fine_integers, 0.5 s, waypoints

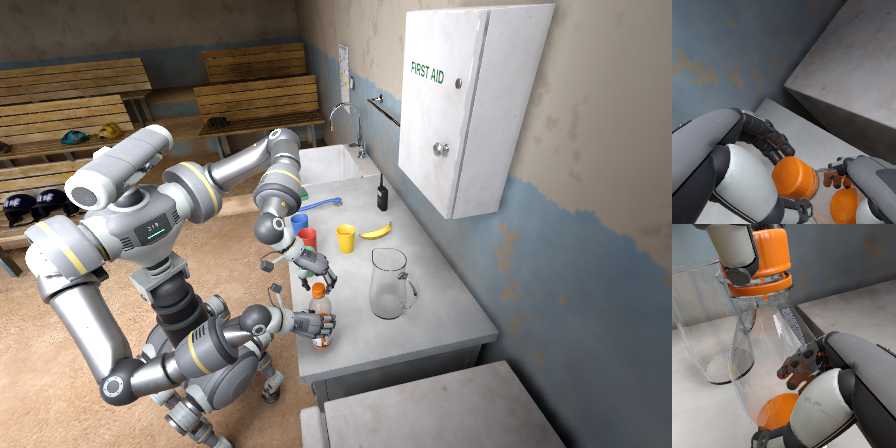R 611 149 117, -13 74 -65, 98 17 0, 49, tips 12 7 104, 18 70 106, 3 68 106, -11 67 102, -23 68 92. L 614 143 236, 0 0 -100, -89 -46 0, 38, tips 12 -14 104, 20 -64 105, 6 -65 105, -8 -34 56, -18 -33 50. Camera 993 -264 820, -49 66 -57, 83 56 -7
61064,14926,11738,-15383,-18334,-7036,4908,1209,747,10440,1767,7026,10600,315,6804,10604,-1061,6650,10247,-2272,6838,9158,61418,14306,23608,26809,-16375,44,3810,1207,-1395,10420,2042,-6418,10528,564,-6511,10508,-831,-3351,5570,-1785,-3273,5009

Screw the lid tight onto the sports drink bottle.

61086,14915,11676,-15380,-18334,-7036,3441,1054,2510,10248,1774,6919,10604,383,5393,10257,-1034,6443,10223,-2270,6887,9157,61440,14264,23621,26818,-16406,55,2796,1307,-1845,10420,1994,-5843,10528,564,-5968,10508,-835,-3343,5571,-1773,-3296,4991
